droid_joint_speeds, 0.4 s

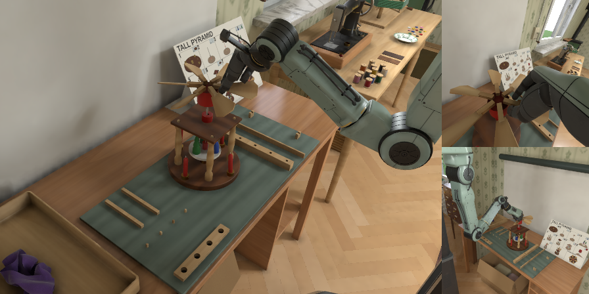R joints -18 2 120 -32 -88 76, 589 60 311, 38 19 -90, 52 -85 4, 7, tips 19 37 149, 21 75 150, 8 52 83, -13 48 75. Torso joints 828. Base. Camera 30 777 821, 48 -62 -62, -75 -66 8

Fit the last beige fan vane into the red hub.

[-0.01, -0.02, 0.20, -0.01, -0.16, -0.09, 0.90, 0.000, -0.008, 0.000, -0.001, 0.011, 0.000, 0.000, 0.000, 0.007, 0.000, 0.000, 0.005, 0.000, 0.000, 0.000, 0.000]
